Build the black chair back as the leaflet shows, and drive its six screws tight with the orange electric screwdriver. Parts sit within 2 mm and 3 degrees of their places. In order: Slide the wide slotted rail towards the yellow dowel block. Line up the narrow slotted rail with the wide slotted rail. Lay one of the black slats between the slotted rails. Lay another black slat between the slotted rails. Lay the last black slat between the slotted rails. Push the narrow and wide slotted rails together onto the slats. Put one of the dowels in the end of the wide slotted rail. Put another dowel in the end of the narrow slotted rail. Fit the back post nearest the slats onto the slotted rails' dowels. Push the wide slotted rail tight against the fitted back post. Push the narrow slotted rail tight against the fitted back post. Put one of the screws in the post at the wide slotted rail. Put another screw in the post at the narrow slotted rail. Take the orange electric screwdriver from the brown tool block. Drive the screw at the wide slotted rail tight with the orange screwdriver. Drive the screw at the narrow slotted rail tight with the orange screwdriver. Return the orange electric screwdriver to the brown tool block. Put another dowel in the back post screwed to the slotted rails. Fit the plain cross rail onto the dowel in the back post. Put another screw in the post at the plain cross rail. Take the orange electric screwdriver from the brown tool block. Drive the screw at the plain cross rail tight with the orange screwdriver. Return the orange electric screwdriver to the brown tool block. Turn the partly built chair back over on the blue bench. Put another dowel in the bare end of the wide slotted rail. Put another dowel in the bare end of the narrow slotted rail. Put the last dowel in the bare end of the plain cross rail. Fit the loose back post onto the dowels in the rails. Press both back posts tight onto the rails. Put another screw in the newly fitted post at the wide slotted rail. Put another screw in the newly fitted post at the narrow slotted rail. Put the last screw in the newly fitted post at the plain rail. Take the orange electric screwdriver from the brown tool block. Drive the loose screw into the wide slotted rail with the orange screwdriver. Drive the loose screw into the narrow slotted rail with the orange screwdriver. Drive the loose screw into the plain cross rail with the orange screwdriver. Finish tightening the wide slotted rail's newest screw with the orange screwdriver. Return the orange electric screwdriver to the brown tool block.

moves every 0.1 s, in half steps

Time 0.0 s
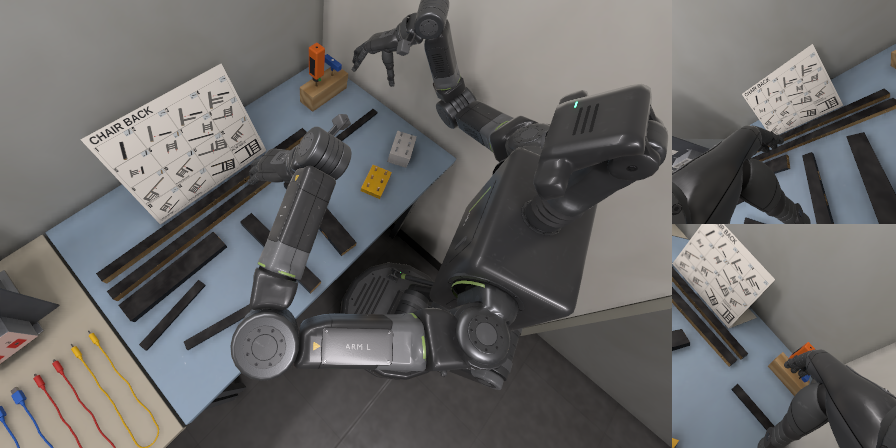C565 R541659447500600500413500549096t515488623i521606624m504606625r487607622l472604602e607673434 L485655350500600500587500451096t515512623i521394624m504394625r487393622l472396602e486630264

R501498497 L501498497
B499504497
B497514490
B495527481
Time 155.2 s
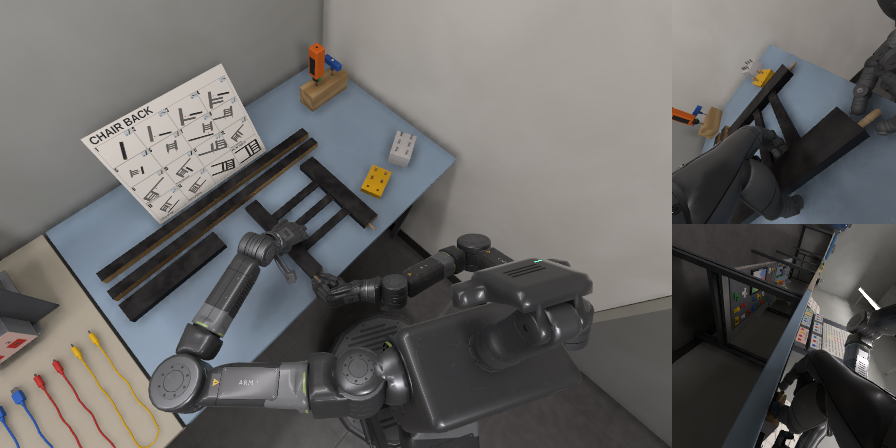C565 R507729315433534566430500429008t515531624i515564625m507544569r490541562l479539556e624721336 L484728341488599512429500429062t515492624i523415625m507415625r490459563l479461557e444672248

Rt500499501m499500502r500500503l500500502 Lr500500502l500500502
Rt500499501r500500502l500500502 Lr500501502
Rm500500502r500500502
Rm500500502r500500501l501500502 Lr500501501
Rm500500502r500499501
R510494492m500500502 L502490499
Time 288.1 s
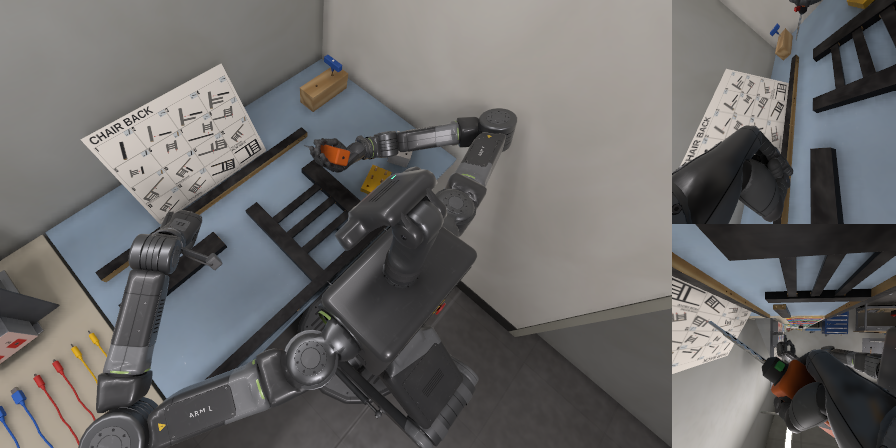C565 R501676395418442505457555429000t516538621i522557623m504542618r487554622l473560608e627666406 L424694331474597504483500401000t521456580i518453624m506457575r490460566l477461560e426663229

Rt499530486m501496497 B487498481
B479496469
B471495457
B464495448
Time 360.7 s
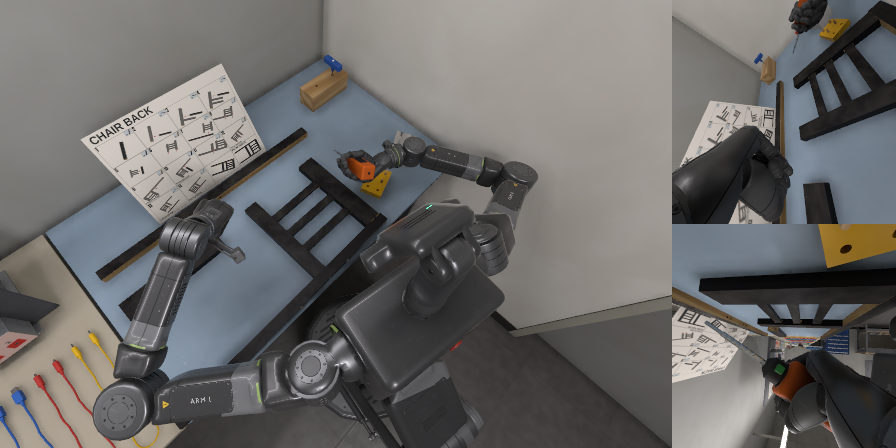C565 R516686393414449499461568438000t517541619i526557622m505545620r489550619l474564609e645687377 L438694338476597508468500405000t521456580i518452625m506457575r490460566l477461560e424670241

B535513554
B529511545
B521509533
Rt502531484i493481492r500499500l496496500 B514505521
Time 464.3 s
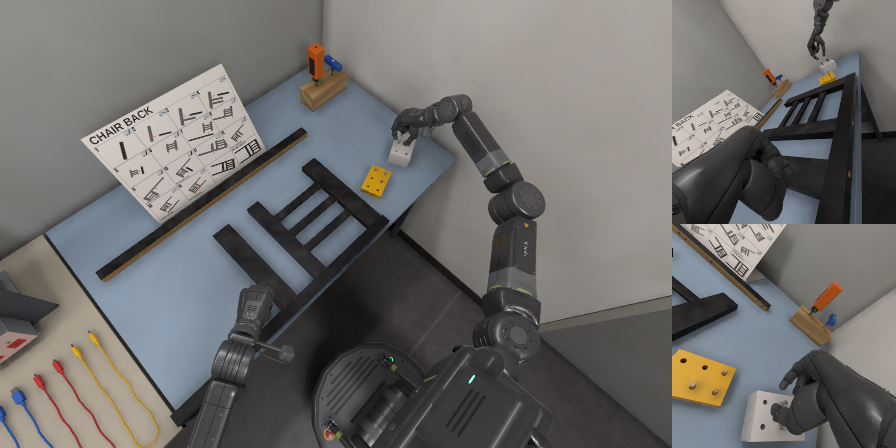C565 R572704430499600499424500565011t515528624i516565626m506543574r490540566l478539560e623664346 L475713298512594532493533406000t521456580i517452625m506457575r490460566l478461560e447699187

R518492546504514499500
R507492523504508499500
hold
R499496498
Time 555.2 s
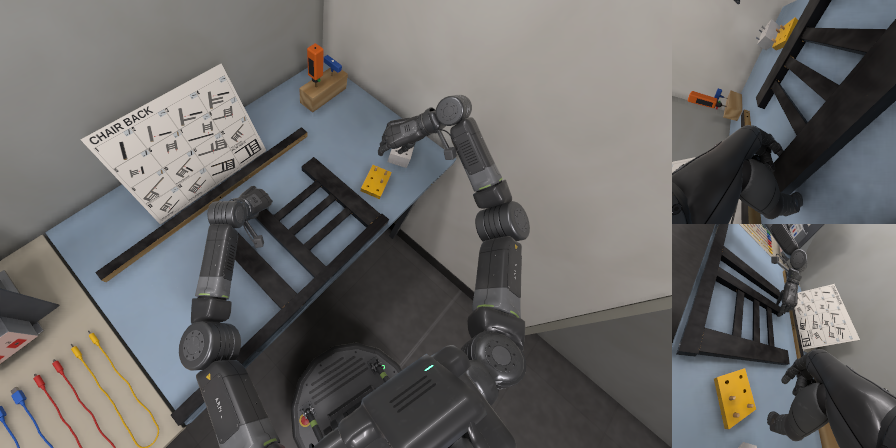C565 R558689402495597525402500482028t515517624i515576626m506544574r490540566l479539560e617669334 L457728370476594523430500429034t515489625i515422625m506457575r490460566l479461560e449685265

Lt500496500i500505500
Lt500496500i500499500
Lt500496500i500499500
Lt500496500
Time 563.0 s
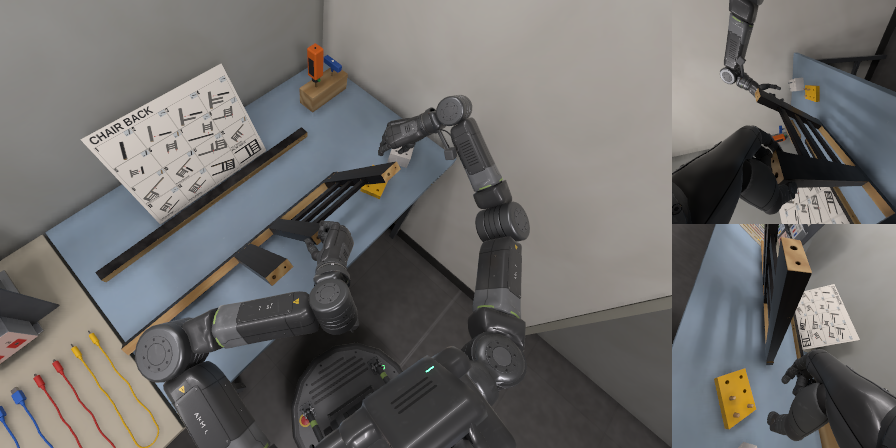C565 R558689402495597525402500482028t515517624i515577626m506544574r490540566l479539560e616669335 L504667322443560557430500429021t514474623i514421624m506455563r490457556l478458551e441659263

L505564491487500488500
L497568499487500488500
L494568502489500487500
L493566503489500489500
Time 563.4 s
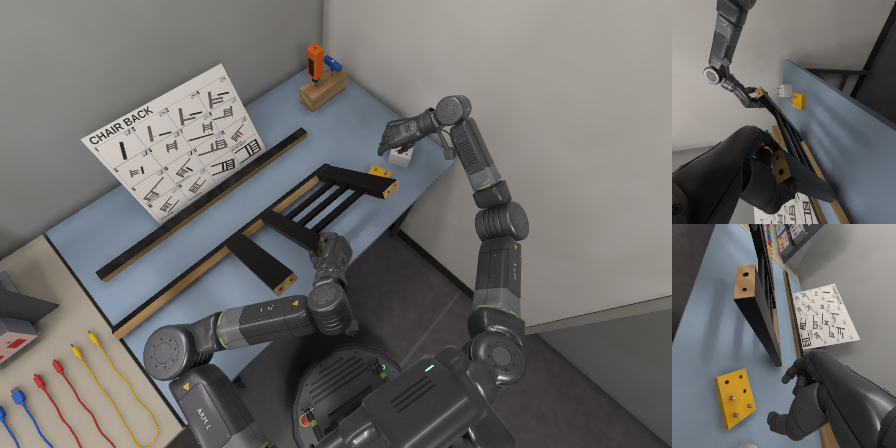C565 R558689402495597525402500482028t515517624i515577626m506544574r490540566l479539560e616669335 L506680321448568552429500429021t514474624i514421624m506455563r490457556l478458551e440669262

L491564504490498491500
L490564506490500491500
L490566506489500489500
L490566506492500490500
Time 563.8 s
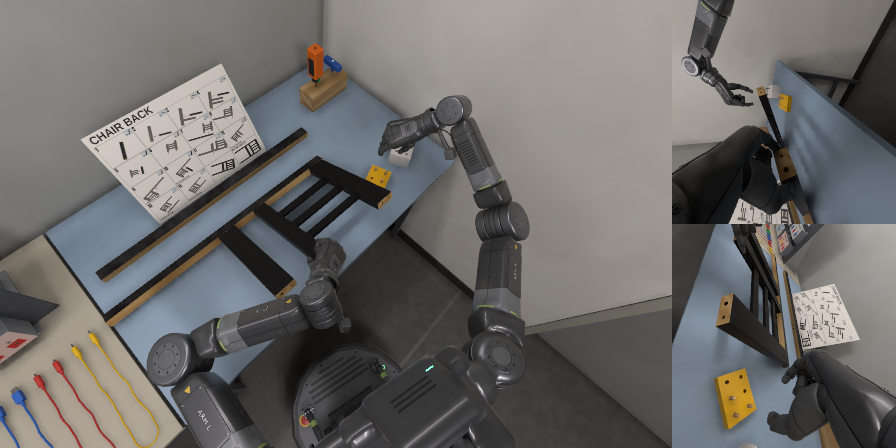C565 R558689402495597525402500482028t515517624i515577626m506544574r490540566l479539560e616669335 L504696322454576546430500429021t514474624i514421624m506455563r490457556l478458551e438679258

L491564504492500490500
L493564503490500491500e494534479
L493562503492500490500e496532480
L494562502493500492500e497532482
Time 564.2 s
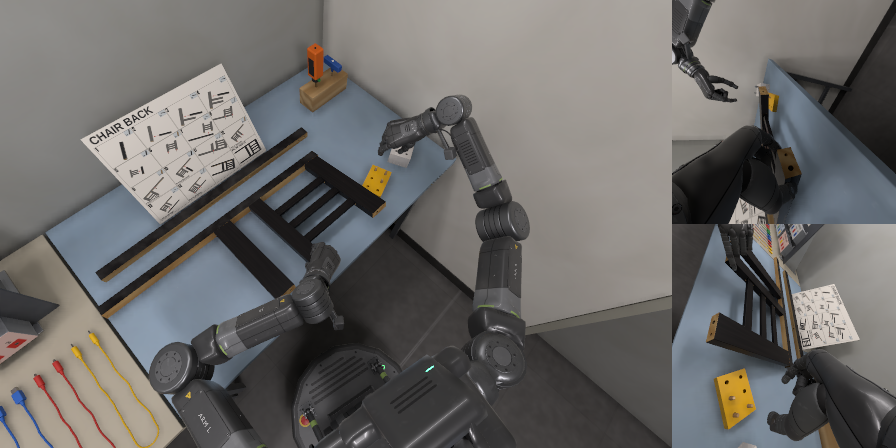C565 R558689402495597525402500482028t515517624i515577626m506544574r490540566l479539560e616669334 L503711324459581541429500429021t514474624i514421624m506455563r490457556l478458551e436687253

L494560502493500492500
L494542502495500493500
L497526499496500495500
L499516498
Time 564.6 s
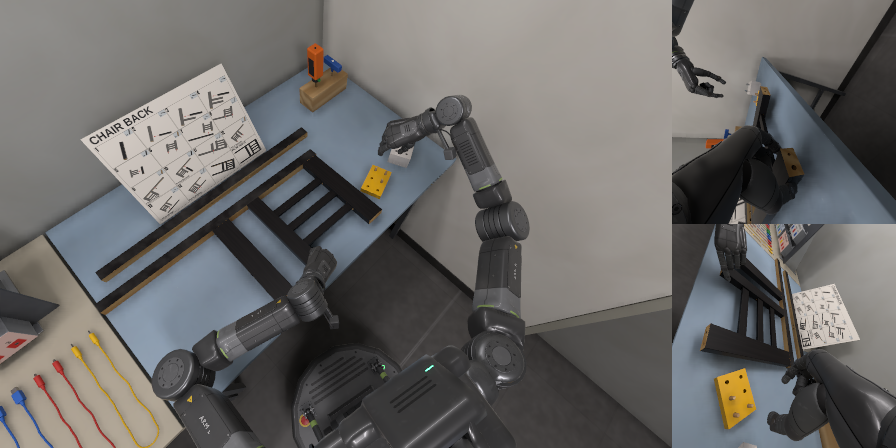C565 R558689402495597525402500482028t515517624i515577626m506544574r490540566l479539560e616669334 L502721324462585537429500429021t514474624i514421624m506455563r490457556l478458551e436693250

L499514498497500497500
L497512499
L497512499
L497514499497498499500
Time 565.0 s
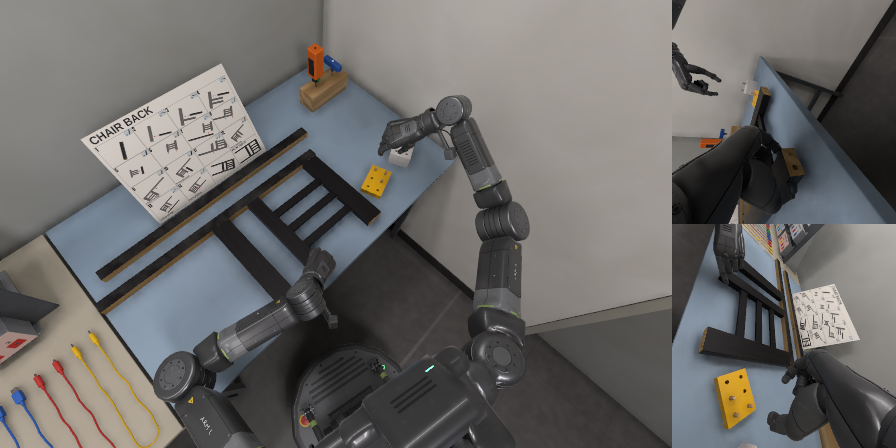C565 R558689402495597525402500482028t515517624i515577626m506544574r490540566l479539560e616669334 L502725324464586536429500429021t514474624i514421624m506455563r490457556l478458551e436694249

L499514498497498497500
L499506498
hold
hold
L499500498t502477493i504530493
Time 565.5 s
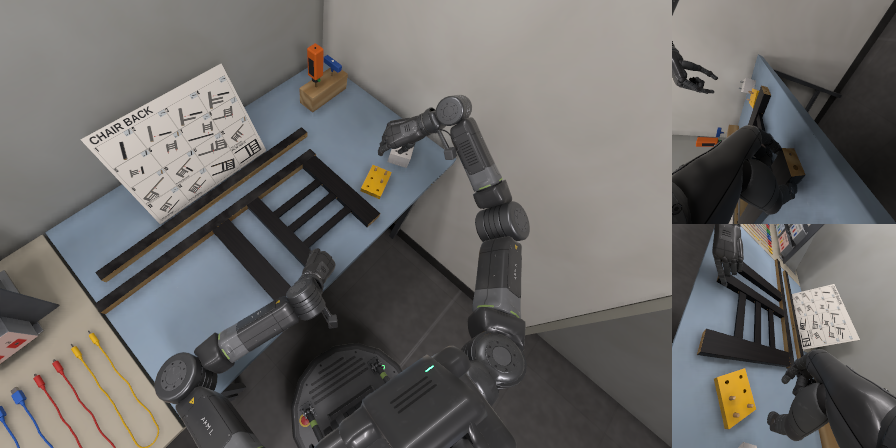C565 R558689402495597525402500482028t515517624i515577626m506544574r490540566l479539560e616669334 L502727324464587535430500429021t514474624i514421624m506455563r490457556l478458551e436696249

Lt500501500i500501500
L499498496i500499500
Lt500501500i500498500
Lt500501500i500498500
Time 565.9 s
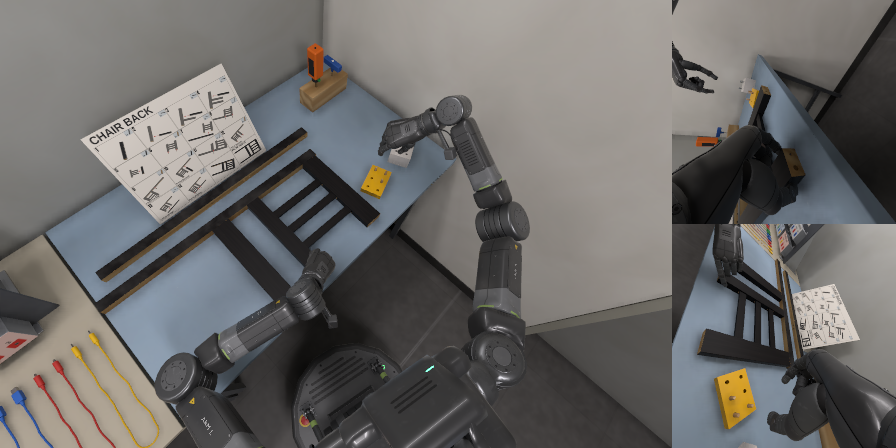C565 R558689402495597525402500482028t515517624i515577626m506544574r490540566l479539560e616669334 L502727324464587535430500429025t514477624i515419625m506455563r490457556l478458551e436696249

Lt500502500i500498500
Lt501511500i500492500m500501504r500502503l500501501
Lt501517500i500487500m500500506r500503504l501503503
Li501490500m500500507r500502506l501502505
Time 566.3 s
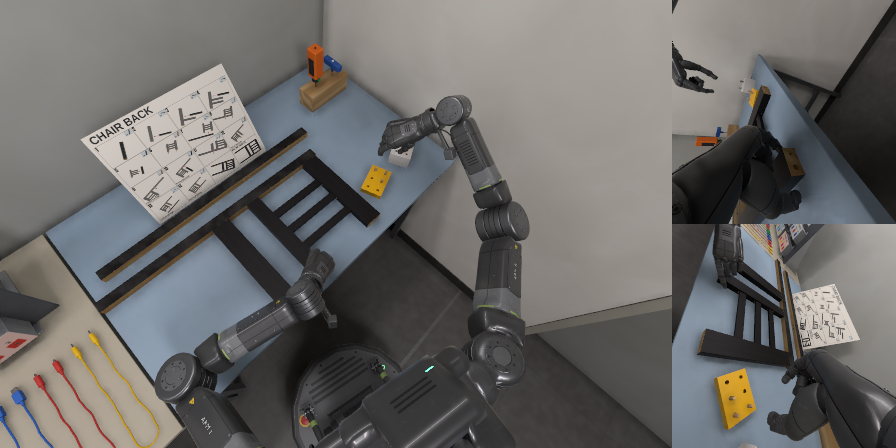C565 R558689402495597525402500482028t515517624i515577626m506544574r490540566l479539560e616669334 L502727324464587535430500429042t515489624i514408625m506456568r490460559l478461553e436696249

Lt500508500i500497500m500500506r500500504l501501503
Li500503500m500501505r500500503l500500502
Li500504501r500500502l500500502
Li500505501m500500502r500500502
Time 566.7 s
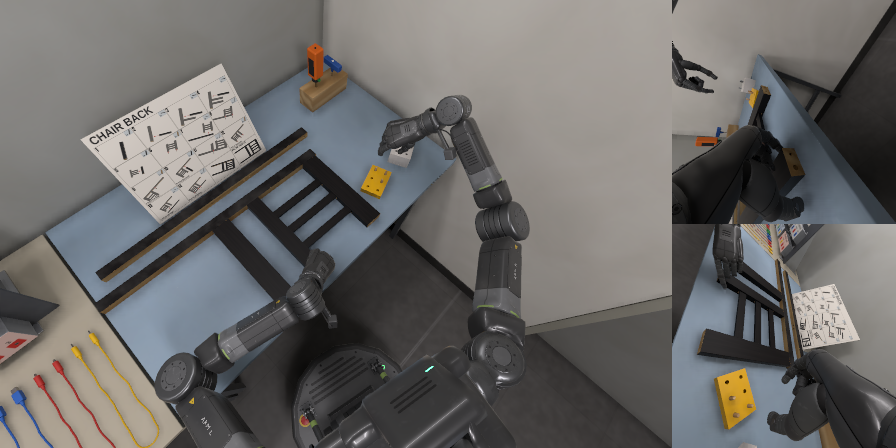C565 R558689402495597525402500482028t515517624i515577626m506544574r490540566l479539560e616669334 L502727324464587535430500429046t515494624i515410625m506457573r490460563l478461557e436696249

Lr500500502
Lr500500502l501500502
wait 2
L499498498r500500501l500500501
hold
L498498501
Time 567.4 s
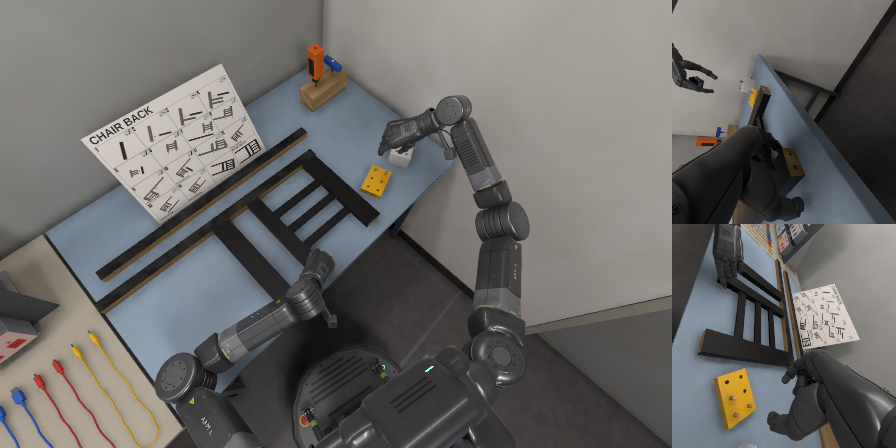C565 R558689402495597525402500482028t515517624i515577626m506544574r490540566l479539560e616669334 L502727324464587535430500429045t515494624i515413626m506456574r490460566l479461560e436696249

hold
hold
hold
R474506489498510501500 L499474496
R448518482494520500500e497508499 L496450495
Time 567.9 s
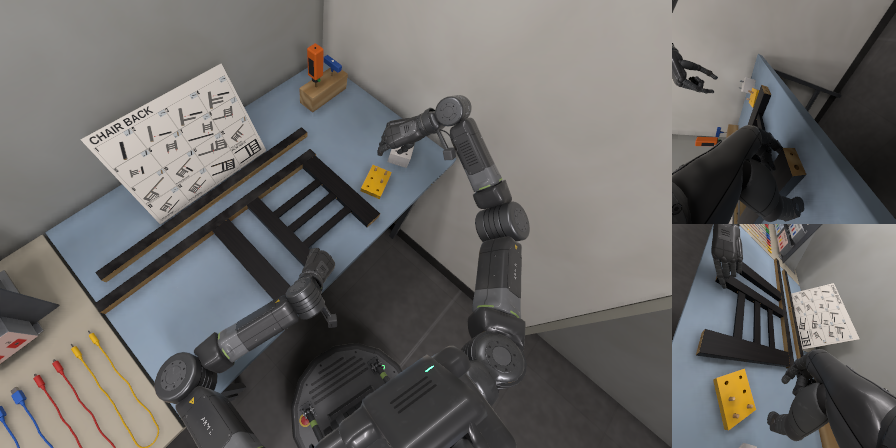C565 R556689402495597525401499485028t515517624i515577626m506544574r490540566l479539560e616669334 L502726324464587534430500429045t515494624i515413626m506456574r490460566l479461560e436695249

R425526474492530501500 L474432484499496498500
R414528472493536503500 L448432473498492494500
R406534469491536504500 L427444462495490493500
R406534469491536504500 L416458456494488491500
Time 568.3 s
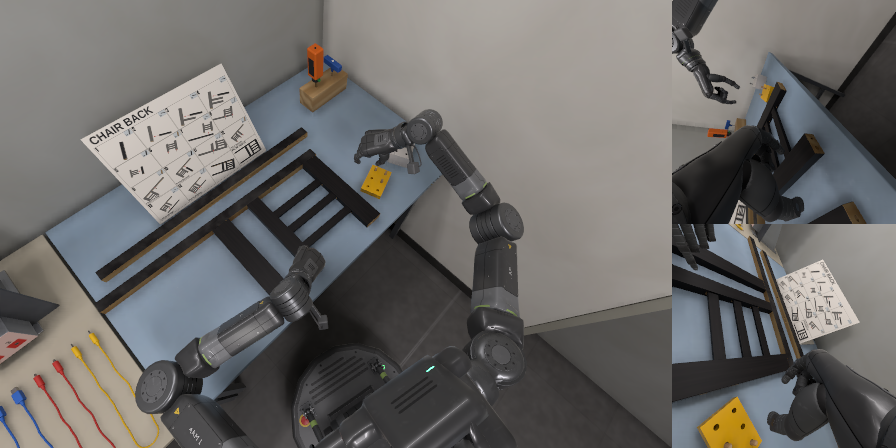C565 R539696397500598519400498509028t515517624i515577626m506544574r490540566l479539560e613673335 L492713320465588532433501426045t515494624i515413626m506456574r490460566l479461560e429688244

R406534469491538504500 L410466452494486491500e447470426
R408534470491538504500 L412468451494486491500
R406534470489538504500 L412466451494486491500
R406532470491538504500e440508507 L410466452493486492500
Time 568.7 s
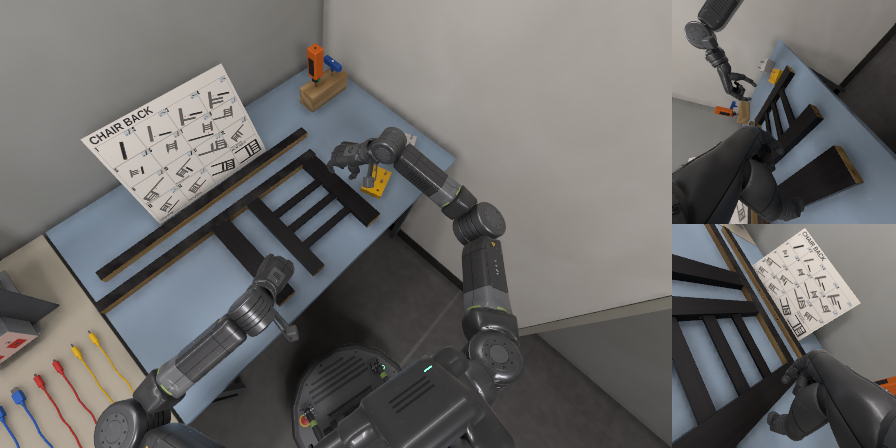C565 R519704391501599512407497535028t515517624i515577626m506544574r490540566l479539560e604676337 L474707310469592525441502419045t515494624i515413626m506456574r490460566l479461560e419682228

R408534470491536504500e436506506 L410468452493486492500
R408532470491538504500 L408468453494484491500
R408536470490538502500 L410468452494484491500
R412532473491536504500 L411466454494486491500
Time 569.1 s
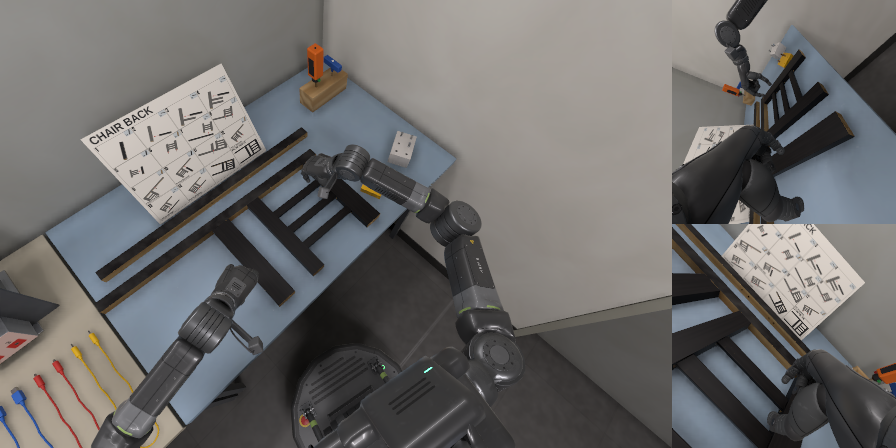C565 R500712385502600504420499559028t515517624i515577626m506544574r490540566l479539560e589678338 L455700300472594518450501413045t515494624i515413626m506456574r490460566l479461560e413677210

R433526477493528503500 L413468455494488491500
R455518484496520501500 L420472456495488493500
R477508492498512501500 L439476466496490495500
L461484477497492497500
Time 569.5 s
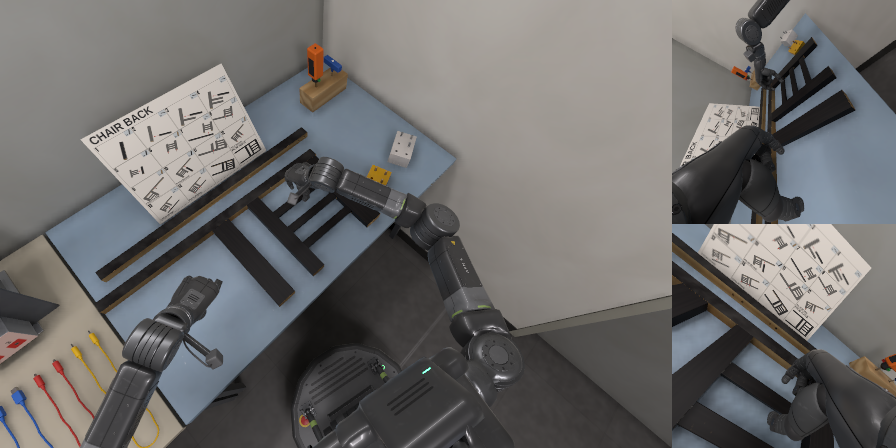C565 R488717381501600500430501571028t515517624i515577626m506544574r490540566l479539560e578680337 L438695291476596512457501410045t515494624i515413626m506456574r490460566l479461560e412673196

L480490488
L497496497498498501500
hold
hold
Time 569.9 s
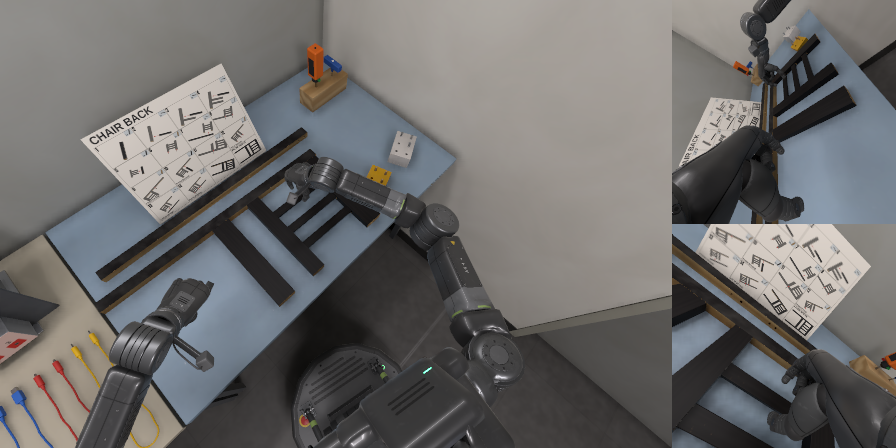C565 R488717382501600500430501572028t515517624i515577626m506544574r490540566l479539560e578680337 L435694290476597511459500409045t515494624i515413626m506456574r490460566l479461560e412672194

hold
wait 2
R504498500 L504496500
hold
L504498500
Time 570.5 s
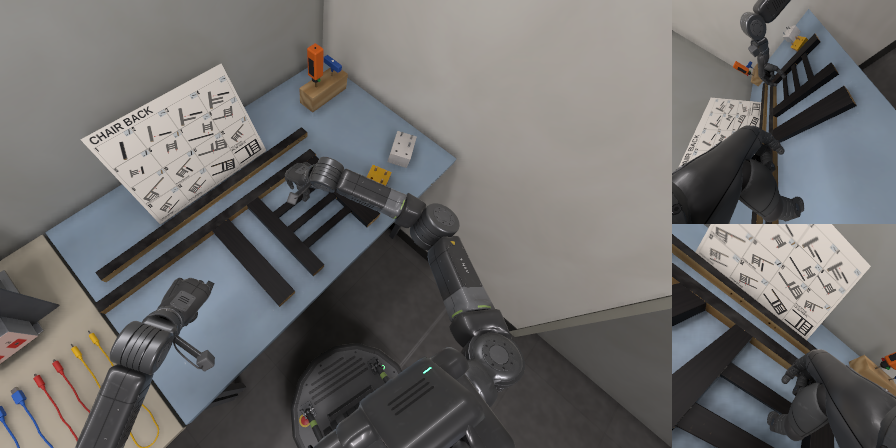C565 R489717382501600500430501572028t515517624i515577626m506544574r490540566l479539560e579680337 L435694290476597511459500409045t515494624i515413626m506456574r490460566l479461560e412672194

L504498499
hold
R502506499
R502522499
R503536501
